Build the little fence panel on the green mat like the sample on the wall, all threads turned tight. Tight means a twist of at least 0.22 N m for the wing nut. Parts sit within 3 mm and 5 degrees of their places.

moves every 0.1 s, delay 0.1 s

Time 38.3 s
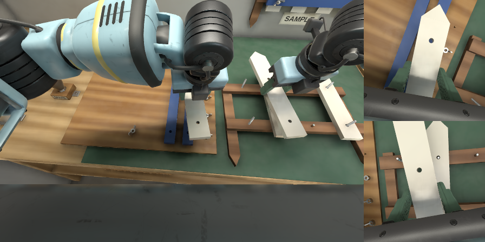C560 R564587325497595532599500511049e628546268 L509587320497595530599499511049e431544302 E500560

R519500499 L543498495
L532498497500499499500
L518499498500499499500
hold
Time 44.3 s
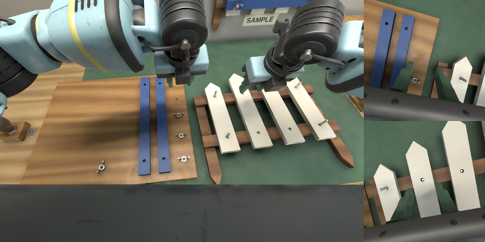C560 R545589330496595532599501512041e619549279 L494585332497595531599499513041e423542301 E500560

R448498505e457498531 L455492521501501500500
R448498505500501499500 L454492521
R449497505 L454492521
R448497505 L455492522e469493487
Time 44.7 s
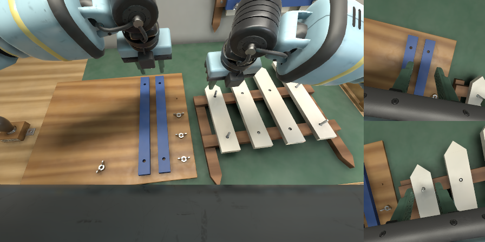C560 R522588332497595532599500511041e600549292 L475581340497594533599499512041e407540297 E500560

R449498505 L455492521501501501500
R449498505501500501500 L455492521
R448498505 L455492521
R448497505501500500500 L455493521501500500500
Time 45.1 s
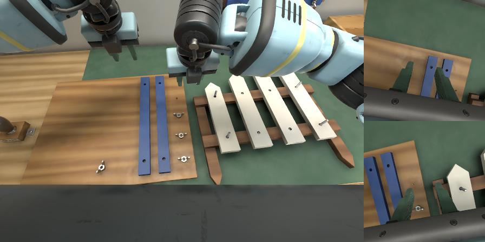C560 R500587334497595532599500511041e579549300 L455578350497594534599500511041e394538291 E500560

R448498505 L456493520
R448498504501501500500 L463494517
R451501504 L473495513
R460511502 L485497507
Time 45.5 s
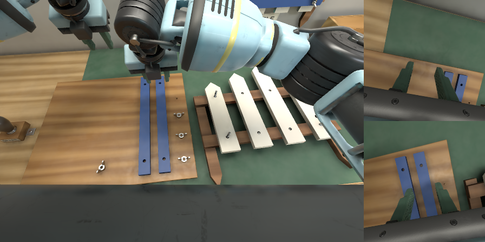C560 R478586336498595532600499510041e557547302 L438575357497594534599499511041e386538286 E500560

R471522500
R484528499
R494527498
R499517498500499501500
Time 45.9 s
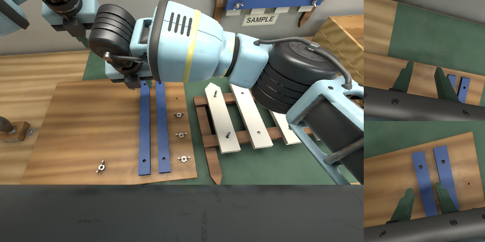C560 R467596336498594533600499509041e543549299 L435574358497594534599500511041e385537285 E500560

L501500500500501500500
hold
L500500500
R500502500
